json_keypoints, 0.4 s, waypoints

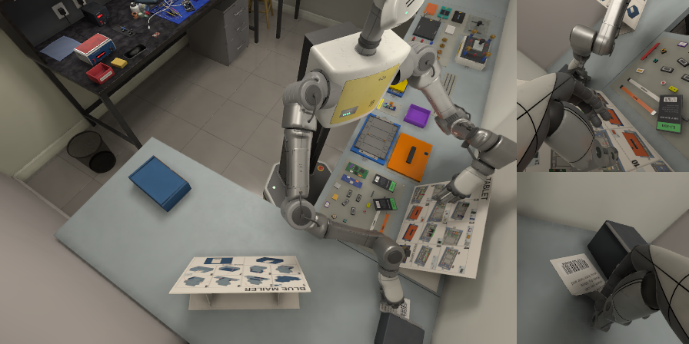R 744 -158 15, 13 -4 -99, 96 -24 14, 0, tips 19 46 123, 19 59 124, 7 49 68, -11 46 60. L 520 181 203, -2 1 -100, -37 93 1, 38, tips 14 -24 134, 26 -77 136, 7 -77 135, -11 -43 72. Base. Camera 594 -622 1092, -44 20 -87, 41 91 0
{"right": {"points": [728.7, -153.5, 134.1, 734.9, -155.6, 13.8, 754.1, -160.4, 16.6], "thumb": [18.8, 45.8, 123.1], "index": [19.1, 59.0, 124.0], "middle": [7.3, 48.9, 67.5], "ring": [-10.9, 46.2, 60.1]}, "left": {"points": [522.9, 180.3, 322.9, 509.6, 207.8, 203.3, 531.1, 154.4, 202.5], "thumb": [14.2, -23.5, 133.6], "index": [25.5, -77.4, 135.6], "middle": [7.1, -77.3, 135.2], "ring": [-10.6, -43.4, 71.9]}, "base": [0.0, 0.0, 0.000]}

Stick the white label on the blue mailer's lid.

{"right": {"points": [730.0, -154.5, 140.0, 736.7, -156.4, 19.8, 755.9, -161.2, 22.6], "thumb": [21.8, 67.9, 110.1], "index": [23.5, 40.2, 110.8], "middle": [7.3, 48.1, 68.2], "ring": [-10.8, 45.3, 60.6]}, "left": {"points": [522.3, 180.2, 323.0, 508.9, 208.0, 203.5, 530.6, 154.0, 202.7], "thumb": [14.3, -23.4, 133.6], "index": [25.5, -77.5, 135.6], "middle": [7.1, -77.4, 135.3], "ring": [-10.6, -43.4, 72.2]}, "base": [0.1, 0.4, 0.001]}
